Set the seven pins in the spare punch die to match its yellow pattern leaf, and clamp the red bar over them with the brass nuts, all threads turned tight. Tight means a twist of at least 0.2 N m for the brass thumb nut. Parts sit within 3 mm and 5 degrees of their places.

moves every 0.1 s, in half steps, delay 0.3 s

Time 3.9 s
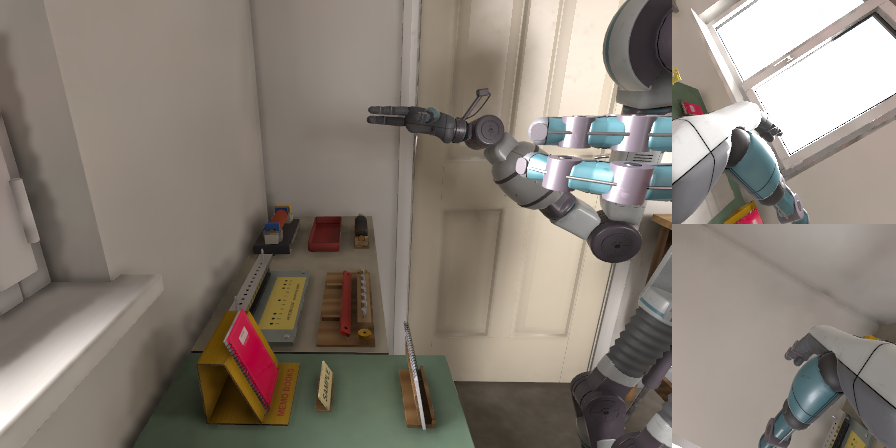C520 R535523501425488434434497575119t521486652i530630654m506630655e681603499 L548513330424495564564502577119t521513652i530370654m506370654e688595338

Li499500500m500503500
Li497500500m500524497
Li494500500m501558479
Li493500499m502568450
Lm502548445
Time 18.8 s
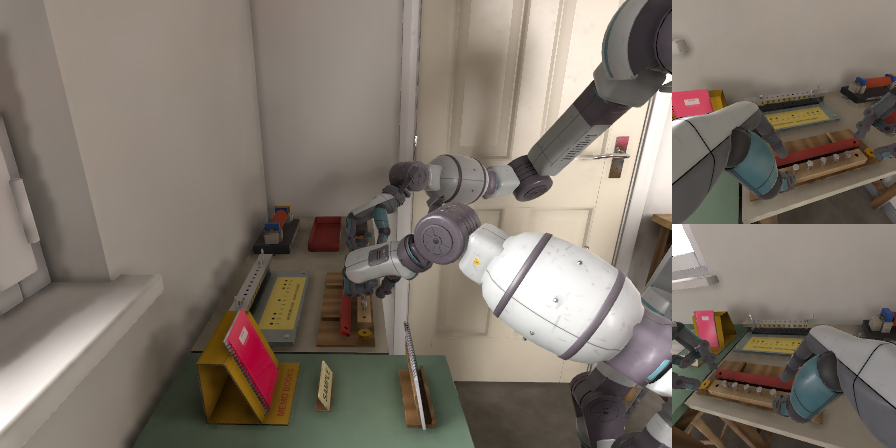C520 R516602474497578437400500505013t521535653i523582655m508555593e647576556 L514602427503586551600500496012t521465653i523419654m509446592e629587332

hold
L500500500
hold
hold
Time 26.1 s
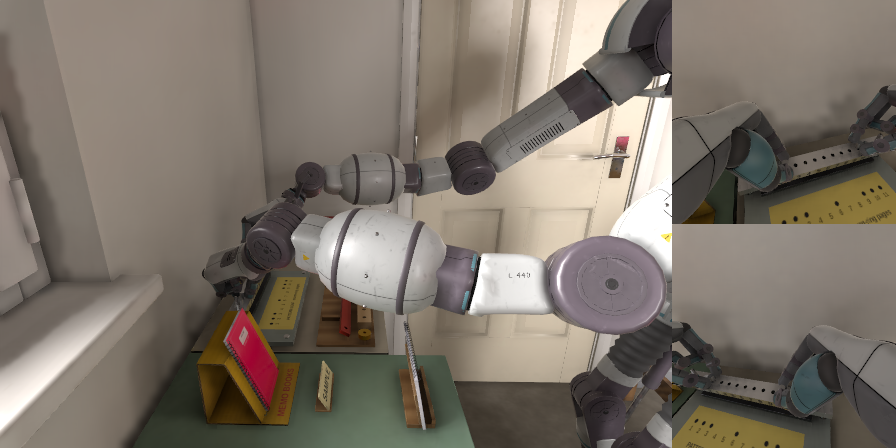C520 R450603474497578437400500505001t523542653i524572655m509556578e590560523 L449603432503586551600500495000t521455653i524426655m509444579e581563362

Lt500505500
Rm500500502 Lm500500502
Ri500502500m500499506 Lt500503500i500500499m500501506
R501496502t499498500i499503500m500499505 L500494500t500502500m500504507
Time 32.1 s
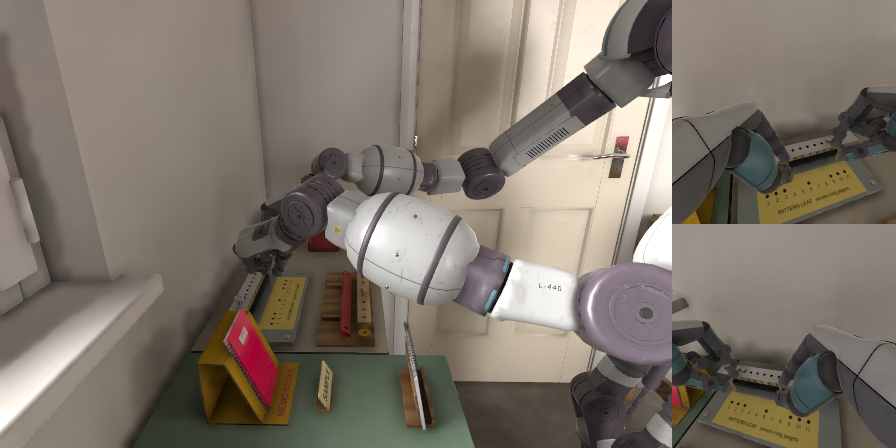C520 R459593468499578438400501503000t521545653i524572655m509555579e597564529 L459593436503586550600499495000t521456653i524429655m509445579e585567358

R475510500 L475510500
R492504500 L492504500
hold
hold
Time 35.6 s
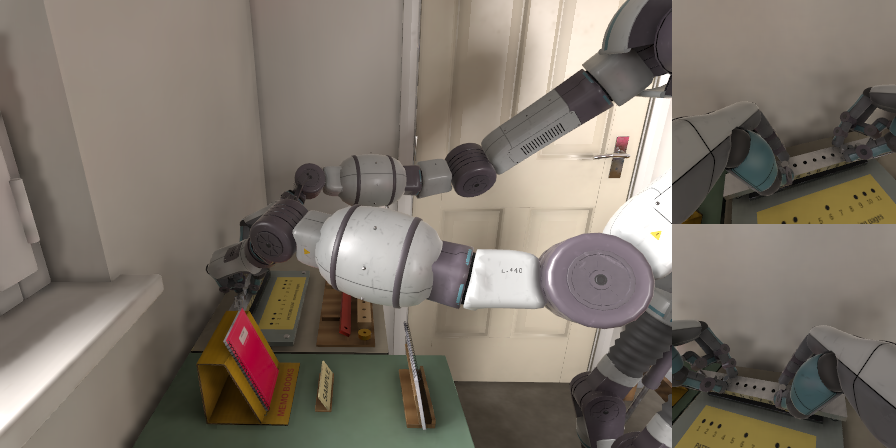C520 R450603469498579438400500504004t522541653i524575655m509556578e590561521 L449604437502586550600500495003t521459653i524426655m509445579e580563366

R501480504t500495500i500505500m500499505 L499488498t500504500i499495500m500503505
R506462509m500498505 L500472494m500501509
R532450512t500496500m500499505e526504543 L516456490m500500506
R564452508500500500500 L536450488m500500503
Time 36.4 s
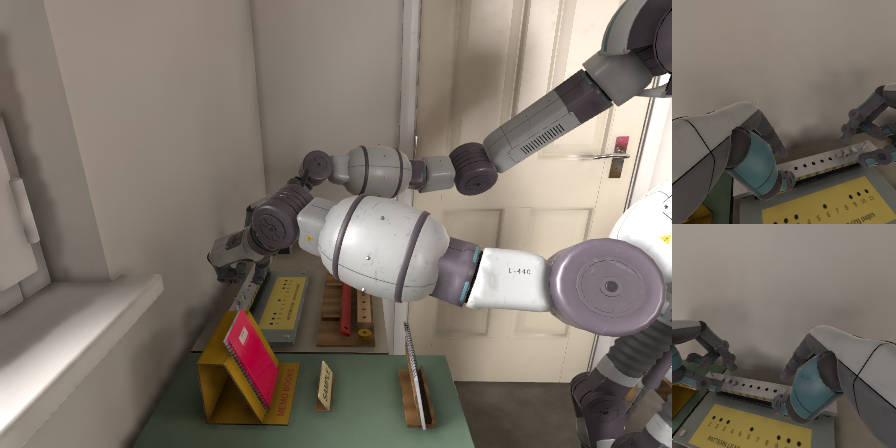C520 R459593471497579439400500505012t522535653i524582655m509553591e600565532 L454594435502587550600501495011t521464653i523419655m509446588e584566359

R598516464501498498500 L572510459t500503500m500499503
R597518466 L568516453503502497500
R598520470 L565518450
R599524474 L565518450504500499500
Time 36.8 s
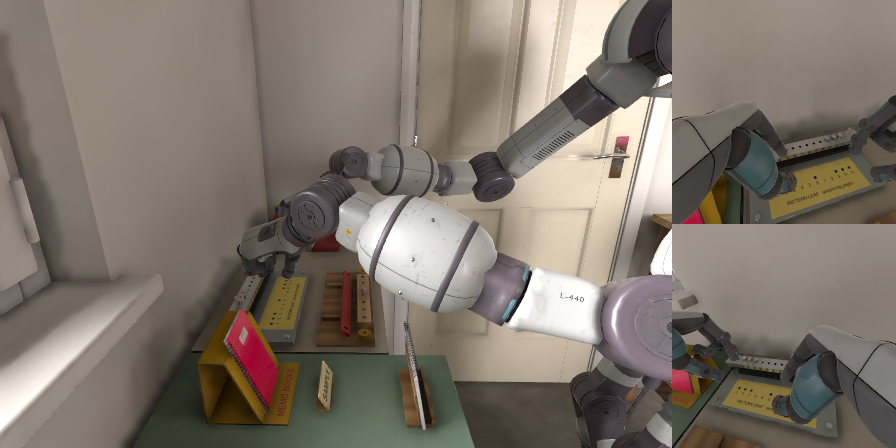C520 R480593466497579439400500505013t522535653i524582655m509554592e616573539 L470592429501586550600501496017t522469654i523415655m509446592e597574347

R596526479 L564518452504500499500
R591528485 L561518455
R574524491e557510520 L546514463
R550518495 L531510477
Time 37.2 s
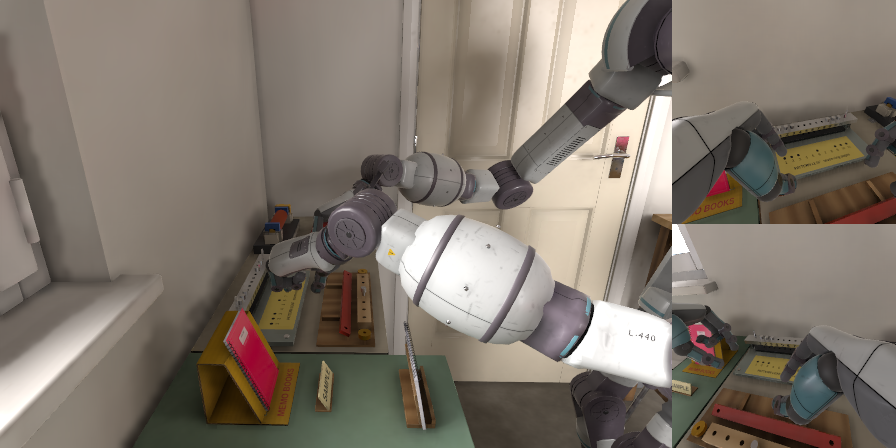C520 R501597460497580440400500505013t522535653i524582655m509554593e632580543 L485595418501585552600501496019t521469654i523415655m509445593e611579335

R524510498 L514506490501502498500
hold
hold
R500502500502500499500 L500500500500500500500
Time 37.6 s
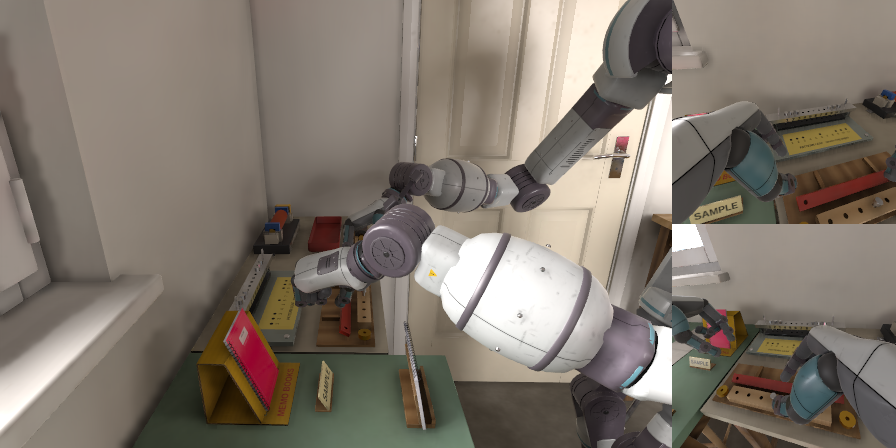C520 R515601458497580440400500505013t522535653i524582655m509554593e642582546 L494597411502585553600501496019t521469654i523415655m509445593e618580329

hold
hold
R492514492
R485528483t500501500i500498500
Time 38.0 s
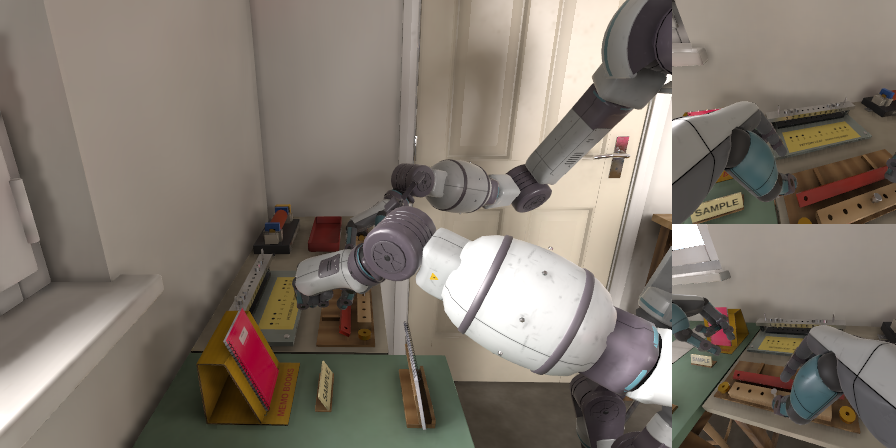C520 R516602458497580440400500505013t522535653i524582655m509554593e642582546 L494598411502585553600500495019t521469654i523415655m509445593e618580329

R486534479t500504500i500496500
R491532480t500503500i500496499
R495530483t500499501i500499500
R500524484t500501500i500497500 L500500500
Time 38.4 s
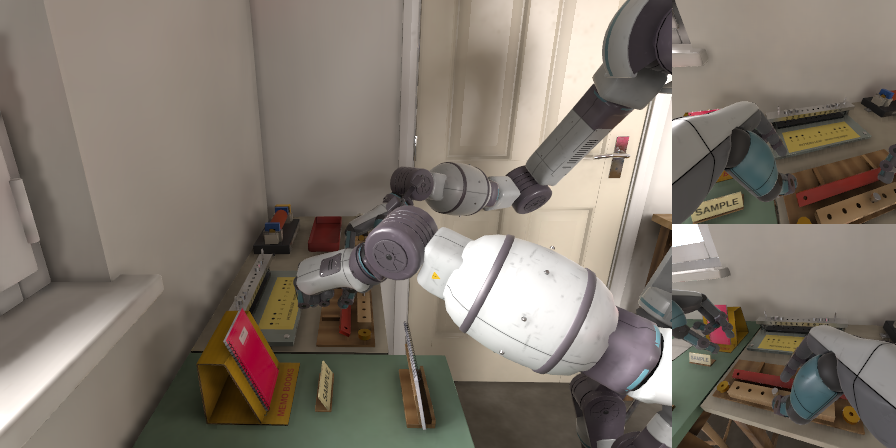C520 R514606456497580440400500504012t522535653i524581655m509554593e641583543 L494598411502585553600500495019t521469654i523415655m509445593e618580329

R499514490t500504500
Ri500495500
R500498500t500504500i501495500
Rt500504500i501495500
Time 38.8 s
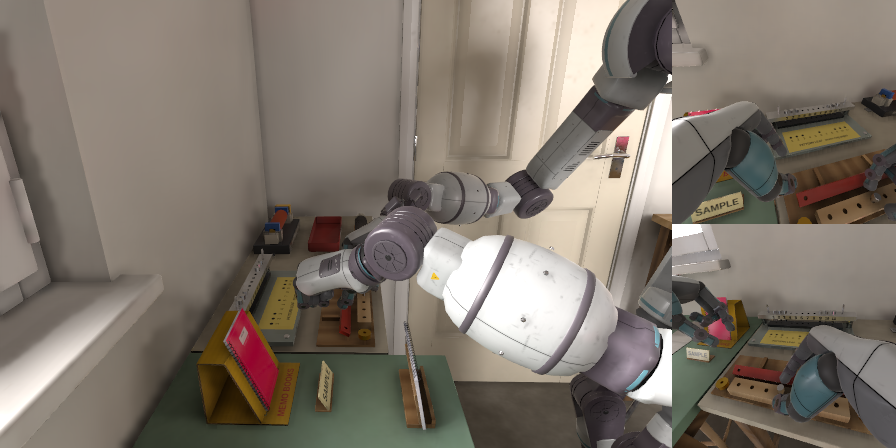C520 R513611452498580440400500504009t522537653i524577655m509554593e641585540 L494598411502585553600500495019t521469654i523415655m509445593e618580329

R501498502i501495500
R501498502t500501500i500499500
R500496500t500503499i501495498m500500499
R500494500t500509497i501491496m500500496
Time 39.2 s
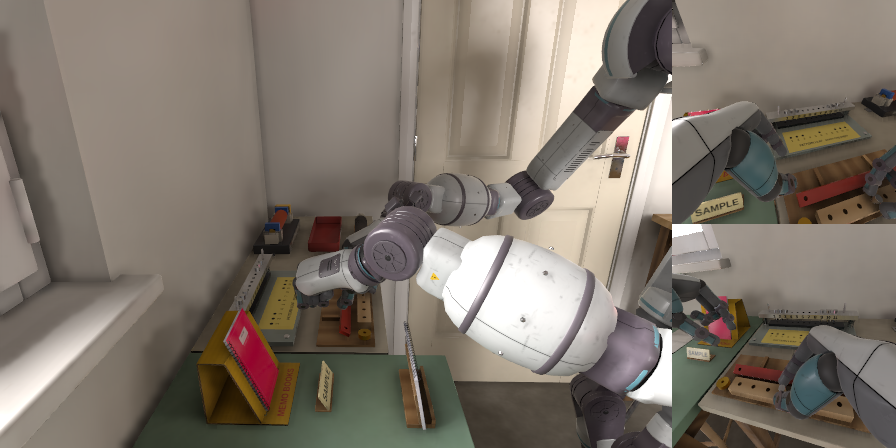C520 R513611452497580440400500505001t522542653i524572655m509554593e641585540 L494598411502585553600500495019t521469654i523415655m509445593e618580329

R500478500t501512496i502487496
R496462501t501512496i502489496m500500496
R477454500m500500496
R452456500i502488496m500500496
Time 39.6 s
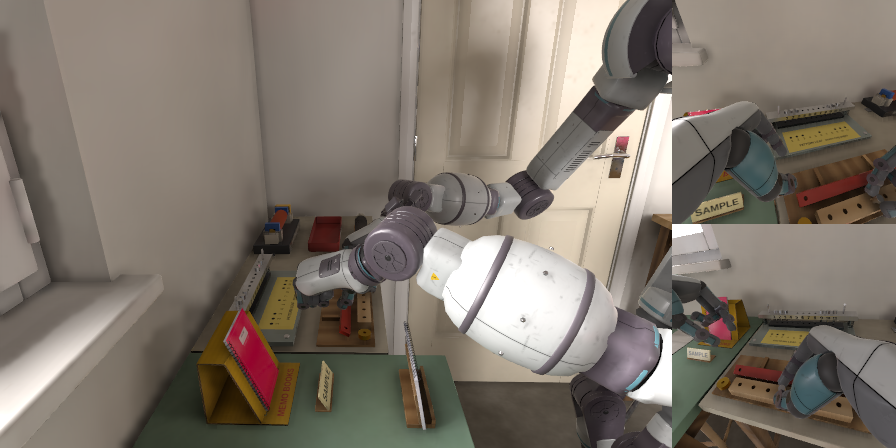C520 R513610452497580440400500505000t522543653i524570654m509554590e640585540 L494598411502585553600500495019t521469654i523415655m509445593e618580329

R422464502i501489496m500500496
R400474505
R392478505m500500496
R391478504
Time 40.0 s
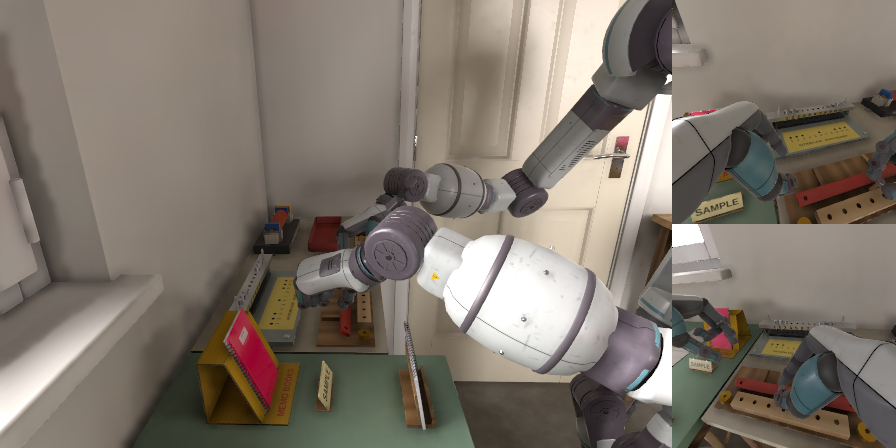C520 R506601452497580440400500505000t522544652i525570654m509555585e630582538 L494598411502585553600500495019t521469654i523415655m509445593e618580329

R393478503m500500496
R394478505
R398484504m500501498
R404494504
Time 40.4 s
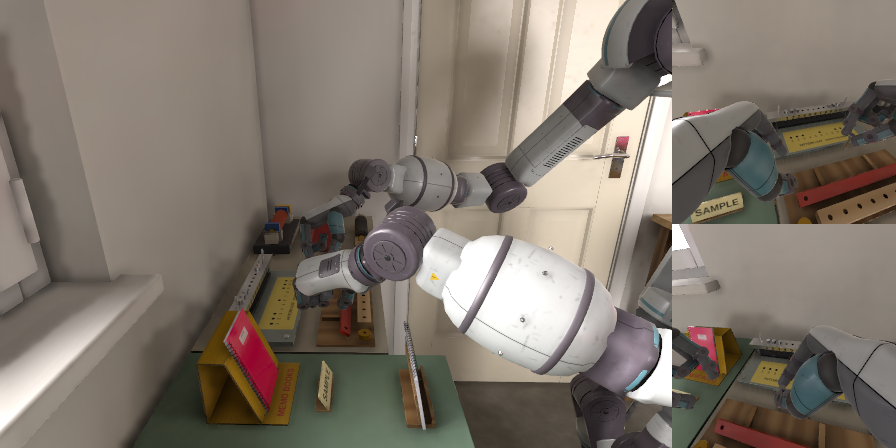C520 R483596453498580440400501504000t522543652i524570654m509555581e611575531 L494598411502585553600500495019t521469654i523415655m509445593e618580329

R416504503
R428510502
R443514503501502502500
R455514503
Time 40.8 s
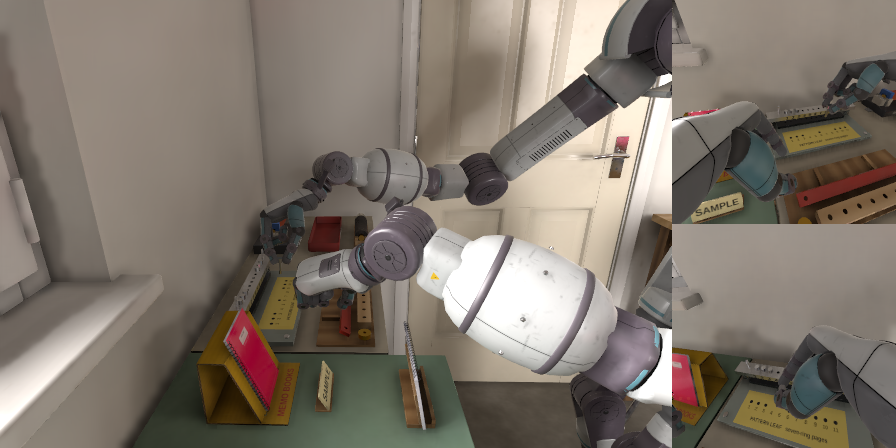C520 R461593454498580440400501504000t522543652i524570654m509556579e595565522 L494598411502585553600500495019t521469654i523415655m509445593e618580329

R473510501
hold
hold
hold
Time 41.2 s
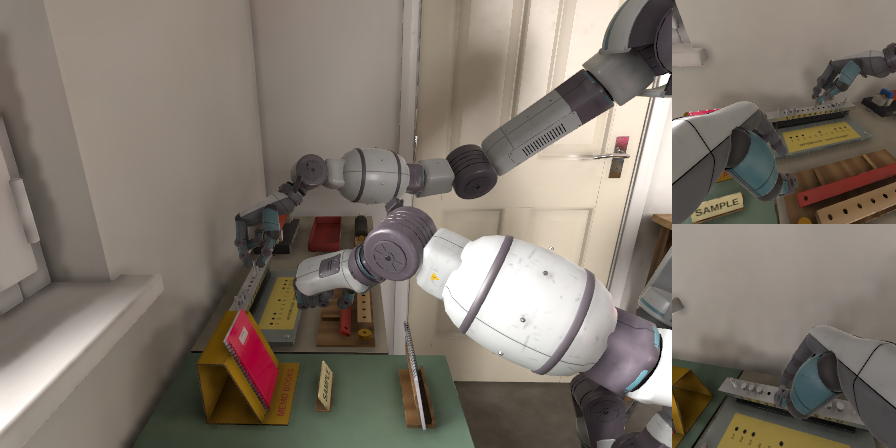C520 R450596455498580440400501504000t522543652i524570654m509556579e588560516 L494598411502585553600500495019t521469654i523415655m509445593e618580329

R500502500
R500508500e500498506
R500510500
R501508502
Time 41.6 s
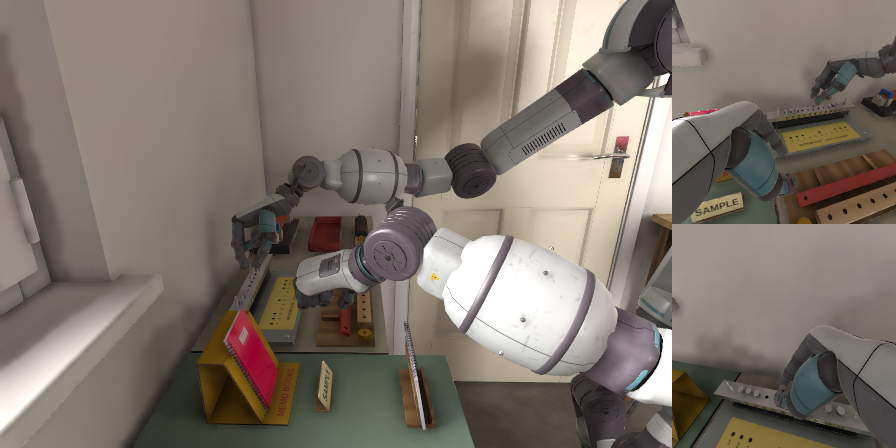C520 R449596455497580440400500504000t522543652i524570654m509556579e588560516 L494598411502585553600500495019t521469654i523415655m509445593e618580329

R500506500
R500508500
R500508500
R500508500
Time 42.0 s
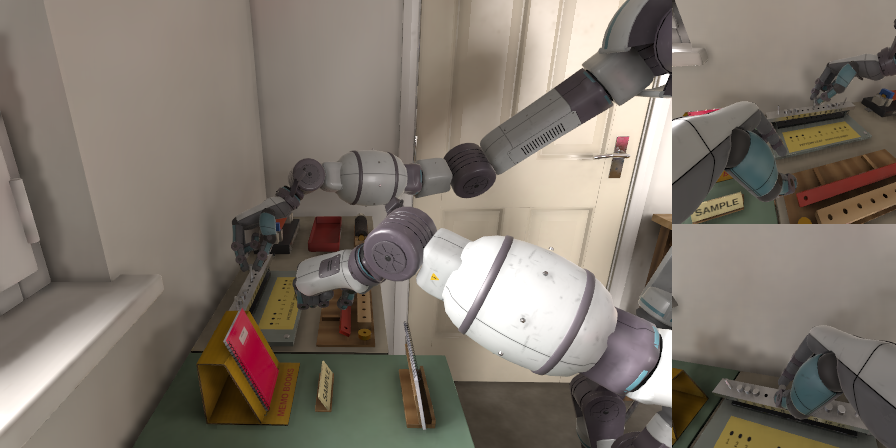C520 R449598455497580440400500505000t522543652i524570654m509556579e588560516 L494598411502585553600500495019t521469654i523415655m509445593e618580329

R498508501
R498510501
R498510501
R498510501
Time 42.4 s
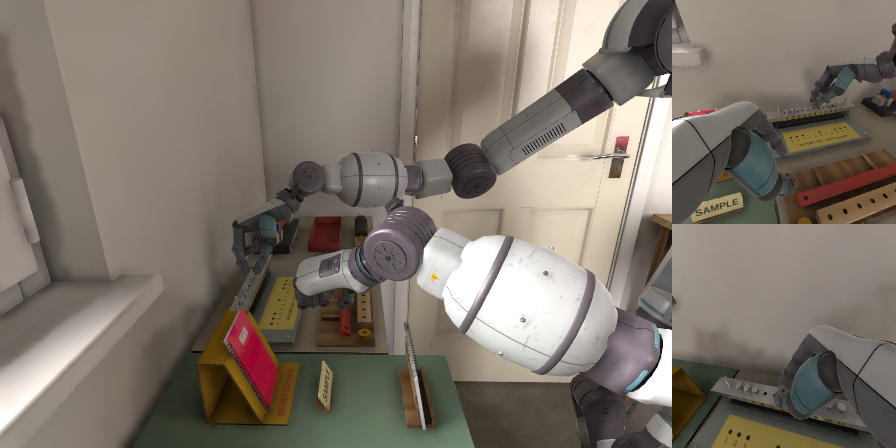C520 R449599455497580440400500505000t522543652i524570654m509556579e588561516 L494598411502585553600500495019t521469654i523415655m509445593e618580329

R498510501
R498510499
R500510500
R500510500
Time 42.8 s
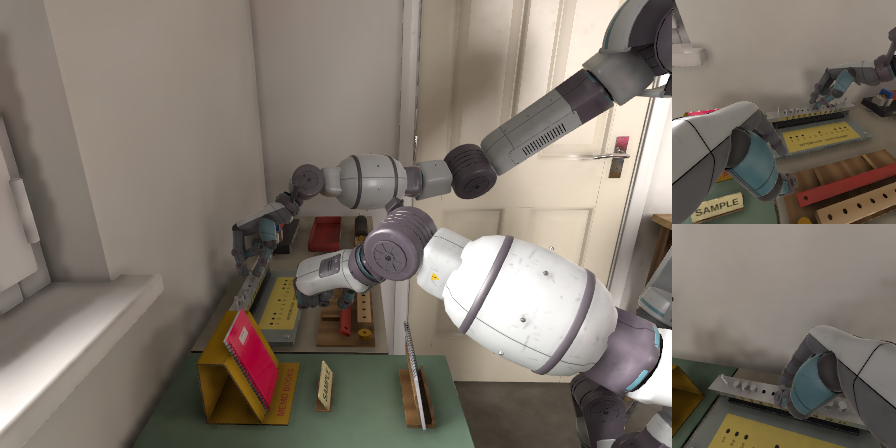C520 R449602455497580440400500505000t522543652i524570654m509556579e588561515 L494598411502585553600500495019t521469654i523415655m509445593e618580329

R498508501
hold
R500500500
hold
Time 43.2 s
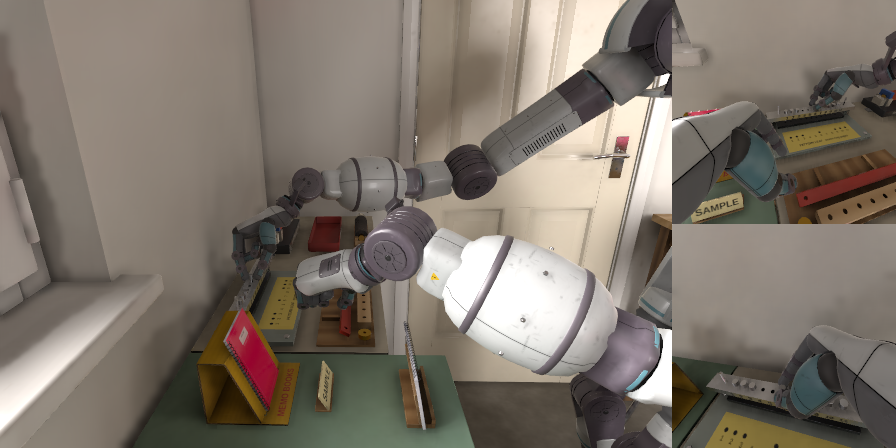C520 R449603455497580440400500504000t522543652i524570654m509556579e588561514 L494598411502585553600500495019t521469654i523415655m509445593e618580329

hold
hold
hold
hold
